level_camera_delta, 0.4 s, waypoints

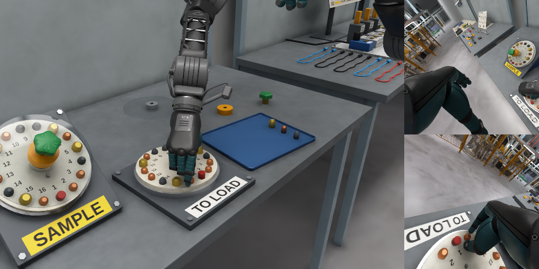R -23 450 661, -1 100 0, -14 0 -99, 11, tips 15 28 124, 15 63 126, 7 44 67, -10 42 59. L 156 71 589, 0 100 0, 68 0 73, 96, tips 15 12 123, 21 -106 124, 4 -106 125, -13 -107 122. Base. Camera 507, 1 47 88, 100 -1 0

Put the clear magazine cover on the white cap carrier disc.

R500493500500500500505t500498500i500506499m499501505r500498507 L500500500
